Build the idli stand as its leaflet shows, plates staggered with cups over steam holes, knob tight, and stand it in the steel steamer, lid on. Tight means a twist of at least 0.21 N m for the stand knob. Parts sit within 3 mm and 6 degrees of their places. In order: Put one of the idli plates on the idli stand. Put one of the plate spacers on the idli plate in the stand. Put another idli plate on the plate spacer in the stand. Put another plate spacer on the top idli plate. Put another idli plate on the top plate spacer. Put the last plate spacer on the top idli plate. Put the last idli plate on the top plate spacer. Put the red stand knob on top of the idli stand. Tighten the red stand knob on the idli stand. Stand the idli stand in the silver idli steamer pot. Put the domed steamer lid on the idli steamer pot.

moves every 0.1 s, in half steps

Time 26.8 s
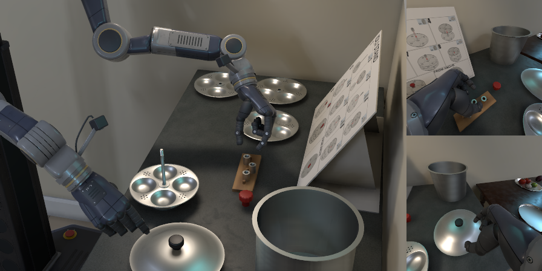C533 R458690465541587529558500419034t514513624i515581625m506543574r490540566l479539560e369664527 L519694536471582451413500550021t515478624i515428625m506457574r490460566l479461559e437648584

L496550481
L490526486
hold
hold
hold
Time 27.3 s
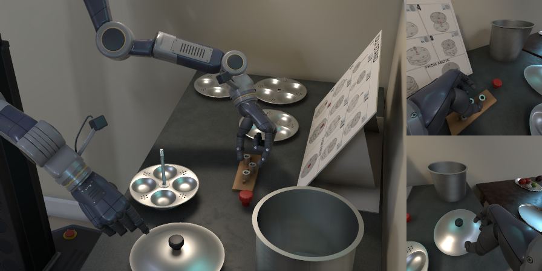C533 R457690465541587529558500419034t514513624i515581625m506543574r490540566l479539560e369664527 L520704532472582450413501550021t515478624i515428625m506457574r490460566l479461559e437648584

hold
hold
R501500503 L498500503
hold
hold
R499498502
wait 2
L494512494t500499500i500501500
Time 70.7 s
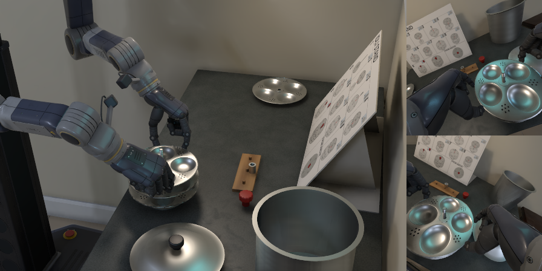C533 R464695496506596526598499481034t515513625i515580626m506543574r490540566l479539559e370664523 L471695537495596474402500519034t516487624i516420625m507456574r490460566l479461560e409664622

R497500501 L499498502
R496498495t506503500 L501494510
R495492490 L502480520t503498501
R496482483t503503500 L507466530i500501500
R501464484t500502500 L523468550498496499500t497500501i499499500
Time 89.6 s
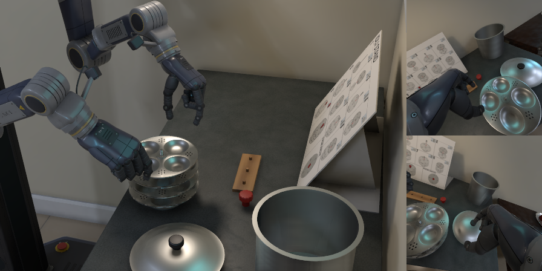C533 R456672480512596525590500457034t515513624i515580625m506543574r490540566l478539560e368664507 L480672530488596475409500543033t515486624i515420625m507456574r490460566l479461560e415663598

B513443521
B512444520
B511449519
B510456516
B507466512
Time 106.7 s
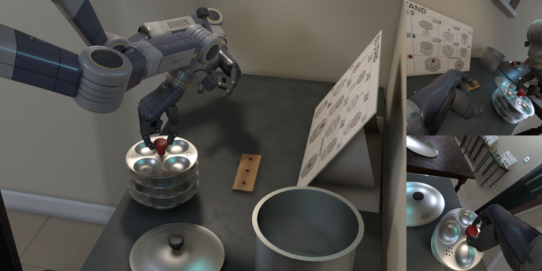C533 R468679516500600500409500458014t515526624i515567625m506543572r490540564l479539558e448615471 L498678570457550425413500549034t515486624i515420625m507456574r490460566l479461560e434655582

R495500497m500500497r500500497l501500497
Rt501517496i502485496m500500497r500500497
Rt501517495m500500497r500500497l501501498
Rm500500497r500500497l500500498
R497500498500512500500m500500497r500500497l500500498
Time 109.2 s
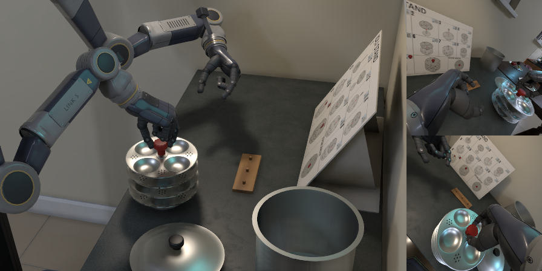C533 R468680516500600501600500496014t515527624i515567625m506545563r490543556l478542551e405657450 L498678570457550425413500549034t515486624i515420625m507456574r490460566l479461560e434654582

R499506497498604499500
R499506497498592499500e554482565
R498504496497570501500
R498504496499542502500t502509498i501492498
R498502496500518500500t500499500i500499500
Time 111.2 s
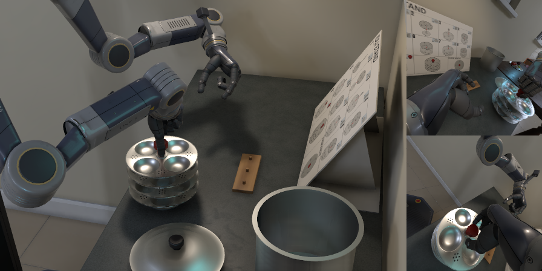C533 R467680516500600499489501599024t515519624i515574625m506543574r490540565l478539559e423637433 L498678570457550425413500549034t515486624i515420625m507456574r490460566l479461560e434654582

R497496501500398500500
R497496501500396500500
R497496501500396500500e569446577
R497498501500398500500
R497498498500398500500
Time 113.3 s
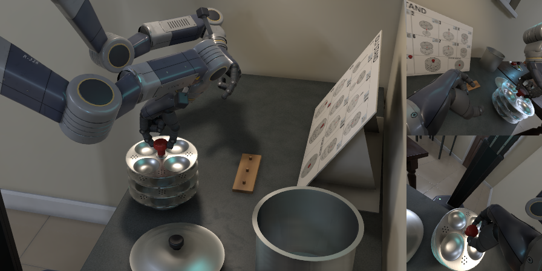C533 R467680516500600500407500537014t513526624i515566625m507544570r490540562l479540555e443623454 L498678570457550425413500549034t515486624i515420625m507456574r490460566l479461560e434655582

R498502499500604500500m500500497r500500497l500500498e448546415
R498502499500604500500m500500497l500500498
R497502498501602498500m500500497r500501497l500500498
R497502498501602498500e424548440
R497504498500604500500t504517496m500501497l500501499
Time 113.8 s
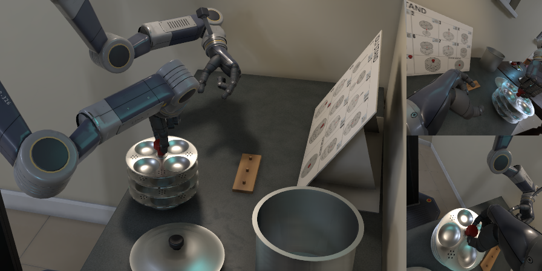C533 R468680517500600500478500597014t513526624i515566625m507544565r491541558l479540552e426635435 L498678570457550425413500549034t515486624i515420625m507456574r490460566l479461560e434655582

R497504498500604500500r499501499l500501499
R497504498501602498500
R498504499501602498500
R498504499500602500500r500501499l500501499
R498504499498602499500
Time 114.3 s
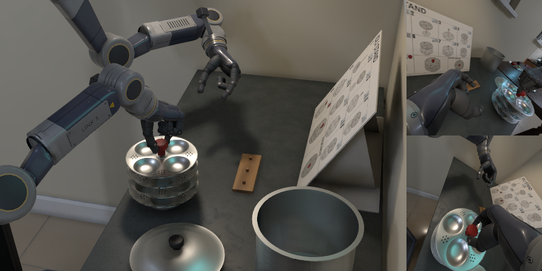C533 R468680516499600501567500574014t514526624i515566625m507545563r490542557l478541551e408649435 L498678570457550425413500550034t515486624i515420625m507456574r490460566l479461560e434655582

R498504499498604499500
R498504499498604499500e489532573
R498504499498604499500
R498504499498604499500e542500569
R497504498498604499500
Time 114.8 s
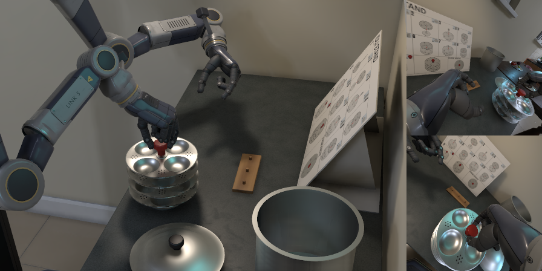C533 R468680516500600501599500486014t514526624i515566625m507545563r490542556l478542551e408656453 L498678570457550425413500550034t515486624i515420625m507456574r490460566l479461560e434654582

R498502499498590499500
R498502499497568501500
R497502498497542501500t502509498i501492498
R497500498498518499500t501500500i500499500
R498500499500492500500t500498500i500501500
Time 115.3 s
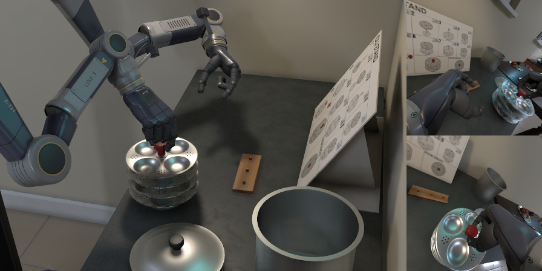C533 R468680516500600500578500437016t514525624i515567625m507545563r490542556l478542551e415654465 L498678570457550425413500549034t515486624i515420625m507456574r490460566l479461560e434655582

R498500499500464500500t501497500i500503500e489504472
R497500498498438499500t501497500i500504500
R497498498498416499500t500496500i500505500m500499503r500499502l500499501
R498498499500402500500t500497500m500499506r500497503l501497503e449510432
R497498501500398500500r500499506l501498505
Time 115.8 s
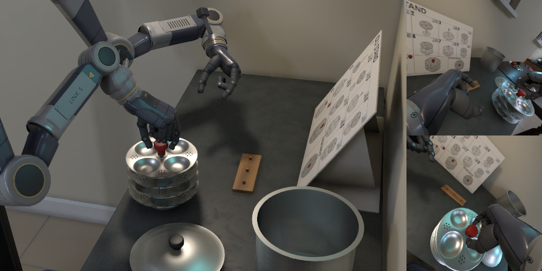C533 R468680516500600500600500494023t514520624i515572625m507544566r490541558l478540552e407656452 L498678570457550425413500549034t515486624i515420625m507456574r490460566l479461560e434655582

R497498501500396500500t501499500i500501500m500500506r500499504e475490432
R497498501500396500500t501500500m500500506r500500503l500500502
R498498499501398498500r500500502l500500503
R498500499502398501500r500500502
R498498496502398501500r500500502l500500503
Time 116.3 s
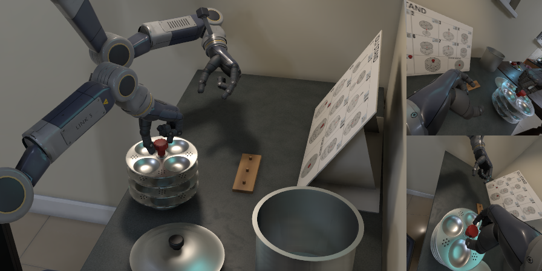C533 R468680517500600499561501579024t515520624i515573625m507543574r490540563l479539558e408649435 L498678570457550425413500549034t515486624i515420625m507456574r490460566l479461560e434654582

R498496499502398501500r500500502
R498496499502396501500r500500502
R498496499502396501500
R497496501502396501500
R498496503500396500500
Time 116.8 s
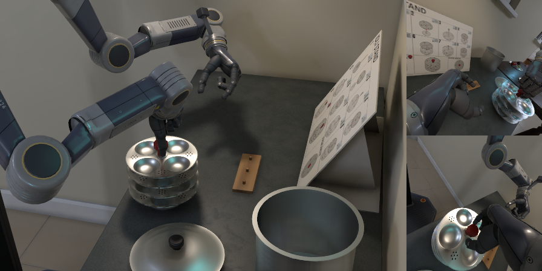C533 R467680516500600500470500595024t515520624i515574625m507543574r490540566l478539559e428634435 L498678570457550425413500549034t515486624i515420625m507456574r490460566l479461560e434655582

R499498502500398500500e578446568
R497498501500398500500
R497496498500398500500
R497496498500398500500
R497498498500398500500e536456589
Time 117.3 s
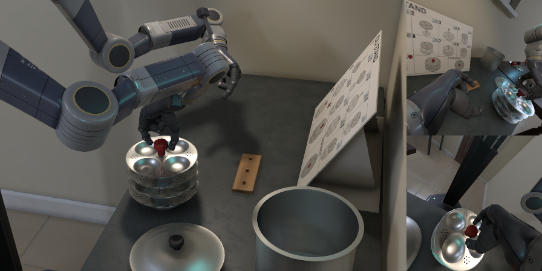C533 R467680516500600500408500538024t515520624i515574625m507543574r490540566l478539559e444622456 L498678570457550425413500549034t515486624i515420625m507456574r490460566l479461560e434655582

R497500498498396499500
R498498499498410499500t500505500i500496500
R498498499500434500500
R498500496500460500500e506484525
R498500496500482500500t500504500i500496500
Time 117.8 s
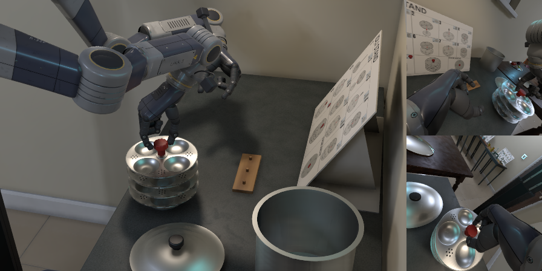C533 R467680516500600500409500460018t515524624i515570625m507543574r490540566l478539559e448615470 L498678570457550425413500549034t515486624i515420625m507456574r490460566l479461560e434655582

Rt500499500
Ri500496500
Ri500496500
R497500498501514498500t501506499i501496499
R498502499501536498500t501513497i502490497m500500497r500500497l501500498
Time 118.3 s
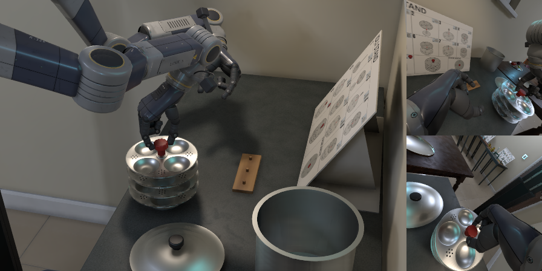C533 R467680516500600500406500465016t515524624i515567625m507543574r490540566l478539559e448614470 L498678570457550425413500550034t515486624i515420625m507456574r490460566l479461560e434654582

R498502499500562500500t502518496i503485496
R497502498500584500500i502485496m500500497r500500497l501501497e489524446
R497502498500598500500m500500497r500500497
R497502498500602500500m500500497l500500498
R497504498500604500500m500500497r500500497l500500498e458544414
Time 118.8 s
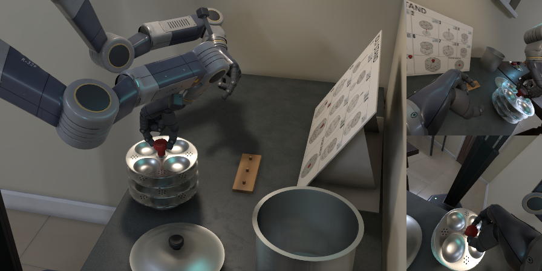C533 R467680516500600499411501545014t514526624i516566625m507544568r490540561l479540555e444622454 L498678570457550425413500549034t515486624i515420625m507456574r490460566l479461560e434655582

R498504499501604498500t504516496m500500497r500500497l500500498
R498504499503604499500
R499504497503604499500m500500497r500501497l500501498e430548427
R498504496500604500500
R497504498500604500500
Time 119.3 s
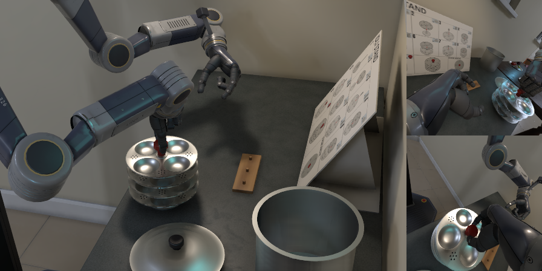C533 R468680516500600500488500599014t514526624i516566625m507544564r490541557l478541552e427634434 L498678570457550425413500549034t515486624i515420625m507456574r490460566l479461560e434654582

R497504498500602500500t504515496m500501498r499501499l500501498
R497506498500602500500
R497504498500602500500
R497504498500604500500r500502499
R498504499498604499500
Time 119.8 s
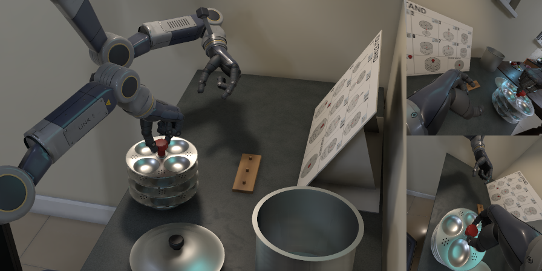C533 R468680516499600501574500567014t515526624i516567625m507545563r490543556l478542551e409648434 L498678570457550425413500550034t515486624i515420625m507456574r490460566l479461560e434654582

R498504499498604499500
R498504499498604499500e489536573
R497504498498604499500
R497504498498604499500e539502572
R498504499498604499500
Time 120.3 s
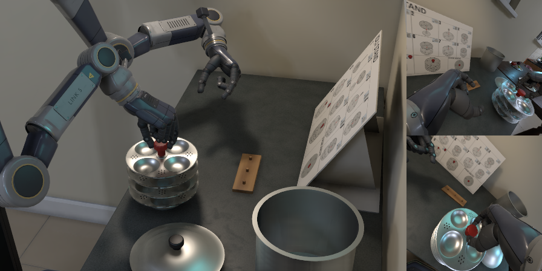C533 R468680516500600501597500477014t515526624i516566625m507545563r490543556l478542551e408656453 L498678570457550425413500550034t515486624i515420625m507456574r490460566l479461560e434655582

R498504499498590499500
R496504500497568501500
R497502498499542502500t502508498i500493498
R498502499500518500500t501500500i500499500
R497500498498492499500t500498500i500501500
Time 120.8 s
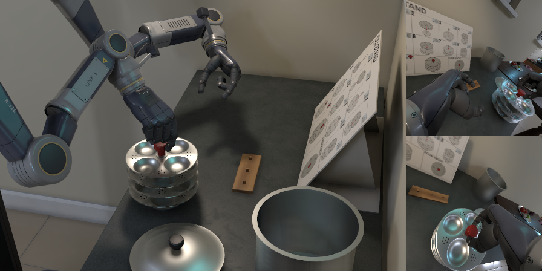C533 R468680516501600501578500438016t514524624i515567625m507545563r490543556l478542551e416654465 L498678570457550425413500549034t515486624i515420625m507456574r490460566l479461560e434655582

R497500498498466499500t501497500i501503500e490504470
R497502498499438502500t500497500i500504500
R498500499499414502500t500497500
R497498501500402500500i500503500m500499503r500498502l500499502e447510431
R496496500501398498500i500503500m500499507r500499504l500499503
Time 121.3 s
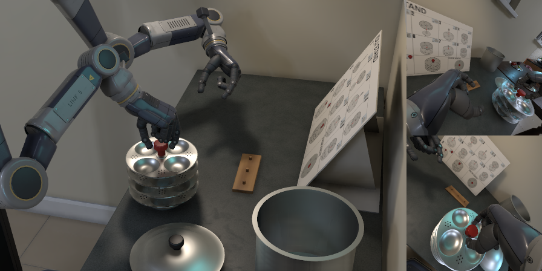C533 R468680516499600499600501504022t515520624i516571625m507544564r490542557l478541552e407656452 L498678570457550425413500549034t515486624i515420625m507456574r490460566l479461560e434655582

R496498500501398498500m500498507r500498507l501498506e474488429
R497498501501398498500m499500506l500499504
R499498497500396500500m499500505r500500504
R499500497502396501500i499501500r500500502l500500502
R498498499502398501500r500500502
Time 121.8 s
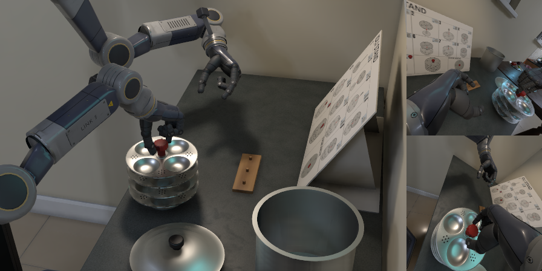C533 R468681516500600499553500585023t515520624i515574625m506543573r490541564l478540557e409647433 L498678570457550425413500549034t515486624i515420625m507456574r490460566l479461560e434654582

R498498499502398501500r500500502
R498496499502398501500r500500502l501500502
R500496500502398501500r500499501
R499496502500396500500r500499501
R497496501500396500500l500499501
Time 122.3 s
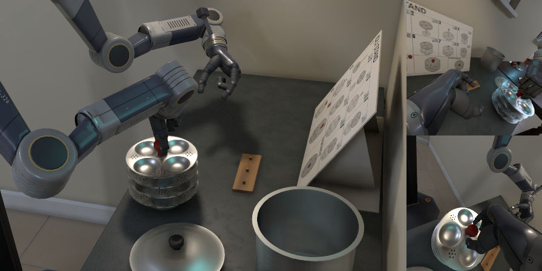C533 R468680516501600500461501592023t515520624i515574625m506543574r490540566l479540559e428633435 L498678570457550425413500549034t515486624i515420625m507456574r490460566l479461560e434654582

R497496501500396500500
R497496501500398500500e567450581
R497498501500398500500
R497498498500398500500
R497498498500398500500e536456589
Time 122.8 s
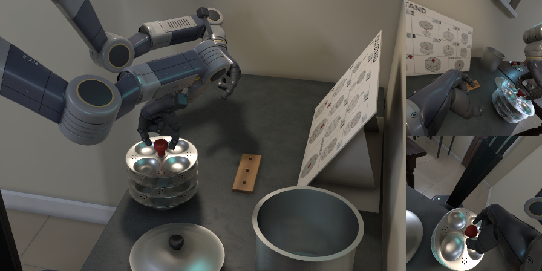C533 R467680516500600501402500520023t515520624i515574625m506543574r490540566l478539560e444621456 L498678570457550425413500550034t515486624i515420625m507456574r490460566l479461560e434654582

R497498498498398499500
R497498498498410499500t500504500i500496500
R497500498500432500500 L497498498
R499500497500458500500i500496500m500501501
Rt500503500i500496500
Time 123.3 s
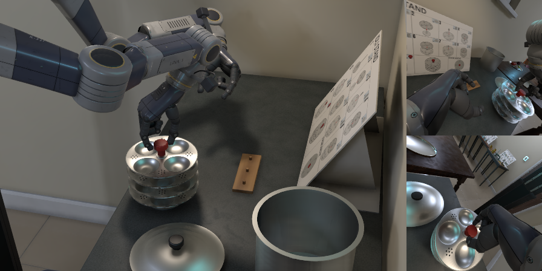C533 R467680516500600500409500458018t515524624i515571625m506543574r490540566l478539560e448615471 L498678570457550425413500549034t515486624i515420625m507456574r490460566l479461560e434654582

Ri500496500
Rt500503500i500496500
Rt500498500i500496500
R496500500500512500500t501500500i500499500
R496502500500534500500t501507499i501494499m500500499r500500499l500501499e499504483
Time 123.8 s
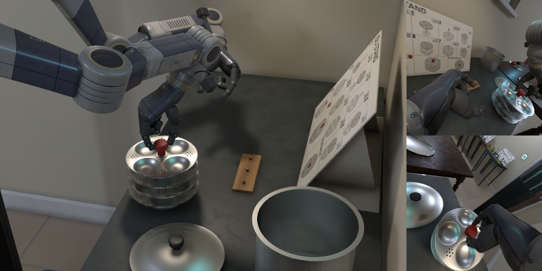C533 R467680516500600500407500464017t515524624i515568625m506544574r490540566l478539560e448615470 L498678570457550425413500549034t515486624i515420625m507456574r490460566l479461560e434654582

R497502498501562498500t501514497i501487496m500500497r500500497l501500497
R498500496501586498500t501517496i502484495
R498502496500598500500t503516496m500500497r500500497l501501497e480532428
R498502496500602500500t503517496i502485496m500500497r500500497l501501497
R498502496502602501500t504517496m500500497r500500497
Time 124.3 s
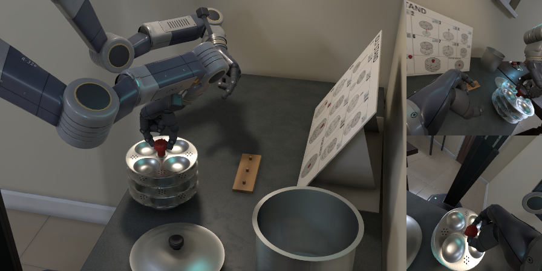C533 R467680516500600500411501546014t513526624i515566625m506544570r490540562l479540555e444622454 L498678570457550425413500549034t515486624i515420625m507456574r490460566l479461560e434655582

R498502496502602501500m500500497r500500497l500500498e449544413
R497502498500604500500t505517496m500500497r500500497l500500498
R497502498500604500500
R497502498501602498500t505516496m500500497r500501498l500501498e425546438
R497504498501602498500
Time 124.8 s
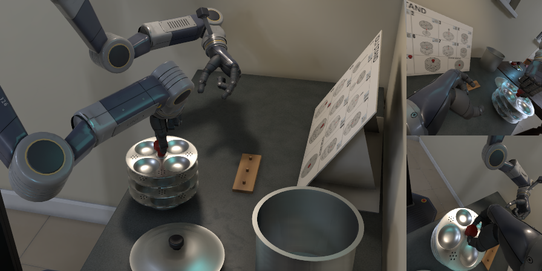C533 R468680516500600500488500599014t514527624i515567625m506544565r490540558l479540552e427634434 L498678570457550425413500549034t515486624i515420625m507456574r490460566l479461560e434655582

R495504497500602500500m500500497r500501498
R495504497500602500500
R496504500500602500500m500501498r499501499l500501499
R496504500498602499500
R496504500498604499500
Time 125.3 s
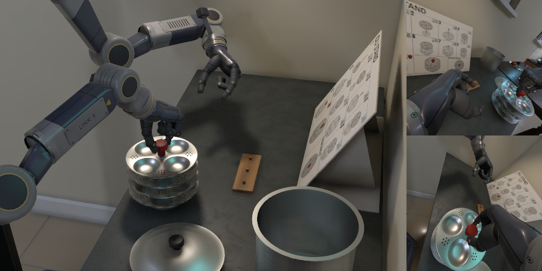C533 R468680516500600500574500567014t514527624i515567625m506545562r490541557l478542551e409647433 L498678570457550425413500550034t515486624i515420625m507456574r490460566l479461560e434655582

R497504501498604499500r500502499
R497504501498604499500e490538576
R497504501498602499500
R497504501498602499500e538504574
R497504501498604499500
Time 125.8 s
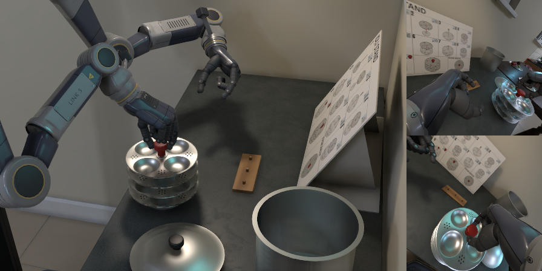C533 R468680516500600501597500477014t514526624i515567625m506545562r490543556l478542551e408656452 L498678570457550425413500550034t515486624i515420625m507456574r490460566l479461560e434655582

R497502501497592501500
R497502501497568501500
R497502501498540499500t502508498i501492498
R498500499498518499500t501500500i500499500
R498500499499492502500t500498500i500501500
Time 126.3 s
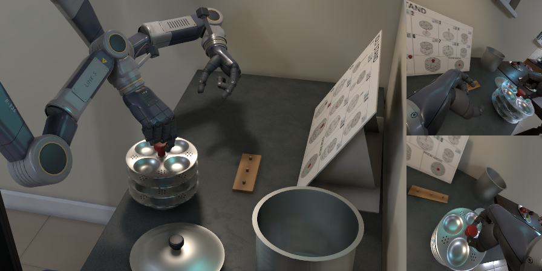C533 R468680516501600501578500437015t514526624i515567625m506545562r490543556l478542551e416654465 L498678570457550425413500550034t515486624i515420625m507456574r490460566l479461560e434655582

R498500499499464502500t501497500i500503500e490502470
R497500498498438499500t501497500i500504500
R497500498500416500500t500495500i500505500m500499503r500499502l500499501
R496498500500402500500t500497500m500498507r500497503l500500503e448510429
R496498500501398498500m500498507r500499505l500499503
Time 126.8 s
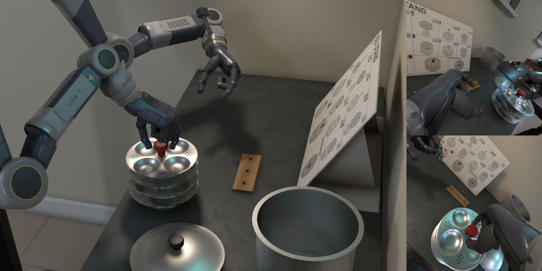C533 R467680516500600500600500504023t514520624i515573625m506543567r490541558l478541553e407656452 L498678570457550425413500549034t515486624i515420625m507456574r490460566l479461560e434654582

R498498499501396498500t501499500m500499507r500499503l501498506e478486427
R498498499500396500500m500501505r500501505l500499503
R498498499500398500500m500500502r500499505l500500503
R498500499502398501500m500501502l500500502
R498500496502398501500r500500502
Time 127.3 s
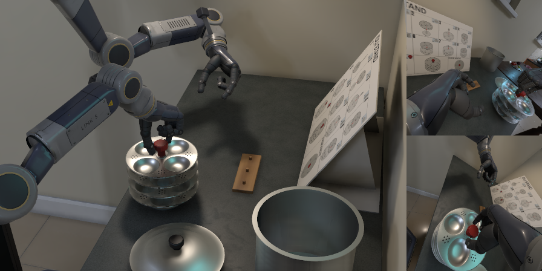C533 R467681517500600499561501579024t515519624i515574625m506543572r490540565l478540558e410647433 L498678570457550425413500549034t515486624i515420625m507456574r490460566l479461560e434655582

R498498496502398501500r500500501
R498496499502398501500m500500501l501500501
R500496500502396501500
R499496502502396501500l501499501
R499496502500396500500
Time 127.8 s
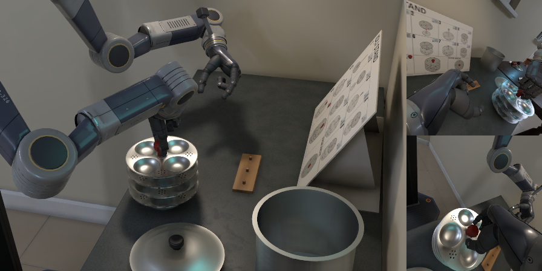C533 R467681516500600500461500592024t515519624i515574625m506543574r490540566l479539560e428633434 L498678570457550425413500549034t515486624i515420625m507456574r490460566l479461560e434655582

R497496501500396500500e574450570
R497496501500398500500
R498498499500398500500
R498498499500398500500e546454591
R498498499500398500500
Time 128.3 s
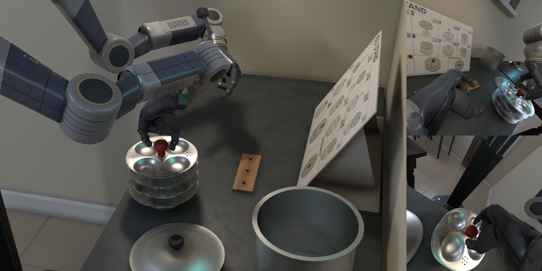C533 R467680516500600500402500520024t515519624i515574625m506543574r490540566l479539560e445620456 L498678570457550425413500549034t515486624i515420625m507456574r490460566l479461560e434655582

R498498499500398500500
R497500498500410500500t500504500i500495500e514470568
R497500498498432499500
R498498496499458497500t500504500i500495500
Rt500504500i500494500
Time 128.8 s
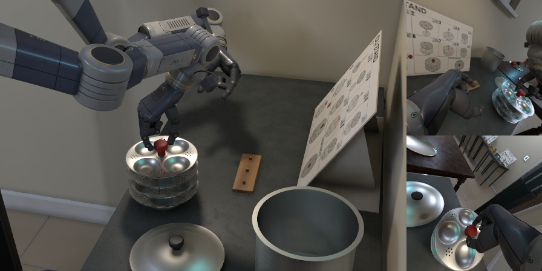C533 R467680516500600500409500458018t515523624i515569625m506543574r490540566l479539560e448614470 L498678570457550425413500550034t515486624i515420625m507456574r490460566l479461560e434655582

hold
R498500499500500500500t500499500i500494500
Rt501503500i501495499
Rt501510498i502489497m500500498r500500498l500501498
R498500499500514500500t502517496i503484495m500500497r500500497l500500497
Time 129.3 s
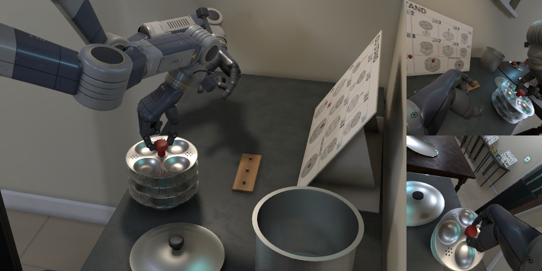C533 R467680516500600500409500459015t515525624i515566626m506543573r490540565l479539559e448614471 L498678570457550425413500550034t515486624i515420625m507456574r490460566l479461560e434655582

R498502499500536500500t501517496i502483495m500500497
R498502499500562500500t501517495i502482494m500500497r500500497l501500497
R498502499501584498500t502517496m500500497r500500497e490522444
R498504499501598498500m500500497l501501498
R498504499502604501500m500500497r500500497l500500498
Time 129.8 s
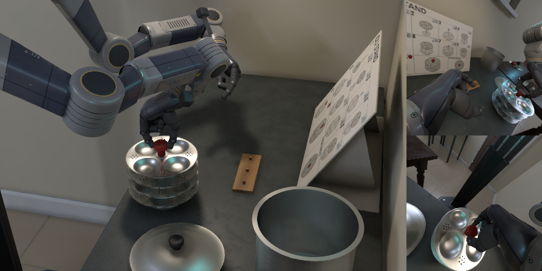C533 R467680516501600500404501527014t515526624i515566625m507543568r490540561l479540555e446619459 L498678570457550425413500549034t515486624i515420625m507456574r490460566l479461560e434655582

R498504499502604501500e460542410
R498504499500604500500m500500497r500501497l500500498
R499504497500604500500
R499504497501604498500e431546426
R499504497501604498500m500501498r499501498l500501499
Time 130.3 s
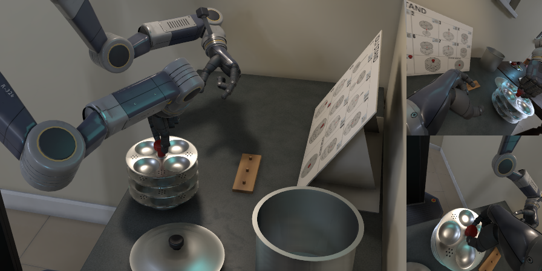C533 R468680517500600499468501595014t515526624i515566625m507543565r490541558l479540552e432631437 L498678570457550425413500549034t515486624i515420625m507456574r490460566l479461560e434655582

R499506497501604498500
R499506497500604500500e430540465
R498506496500602500500m500501499r500502499l500501499
R498506496501602498500
R499506497501604498500
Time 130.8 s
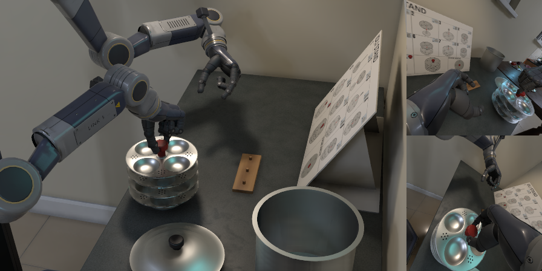C533 R468680516500600500552500586014t515526624i515566625m507545563r490543556l478541551e413642430 L498678570457550425413500549034t515486624i515420625m507456574r490460566l479461560e434654582

R499506497500604500500
R499504497500604500500
R499504497498604499500e486542579
R498506496498604499500
R498506496498604499500e534508576
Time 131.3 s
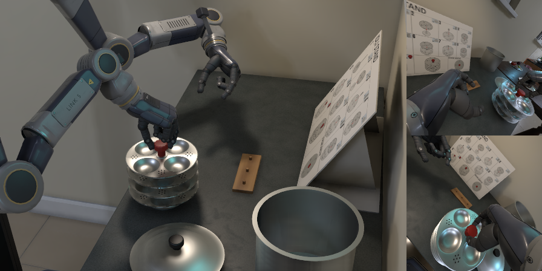C533 R468680516500600501600500496015t515525624i515565625m507545563r490543556l478542551e407655448 L498678570457550425413500550034t515486624i515420625m507456574r490460566l479461560e434654582

R497506498498604499500
R497504498498592499500
R497504498498570499500
R497504498500542500500t501509498i501491498
R497502498500518500500t501500500i500499500
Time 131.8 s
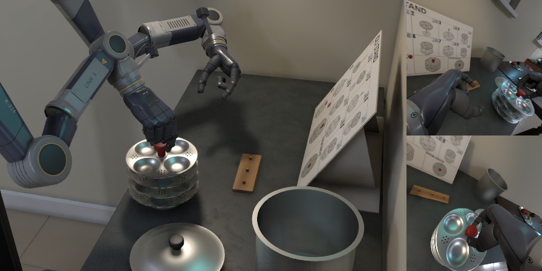C533 R468680516501600501579500439015t514525624i515565625m507545563r490543556l478542551e416654464 L498678570457550425413500549034t515486624i515420625m507456574r490460566l479461560e434655582

R497502498499492502500t501498500i500501500e503496492
R497502498497466501500t501497500i500503500e490502470
R498502499498438499500t500497500i500504500
R498500499500414500500t500495500i500507500m500499503r500499502l500499501e456514434
R497498498500402500500t500497500m500499506r500496503l501497503
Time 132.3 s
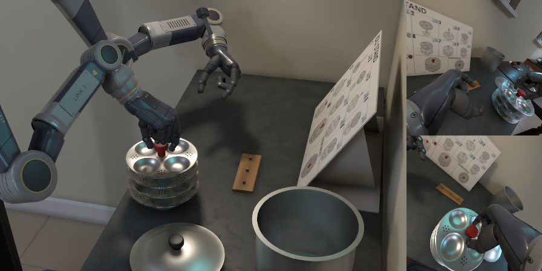C533 R468681516500600500597500476022t515521624i515571625m507545563r490543556l478541551e411655455 L498678570457550425413500549034t515486624i515420625m507456574r490460566l479461560e434655582

R496498500501398498500t500499500r500499505l501498505e459498427
R497498501501398498500m500500506r500499504
R498498499500398500500m500500505r500501505
R497498501502396501500m500499505r500499505l500501503
R498498499502396501500l500500504
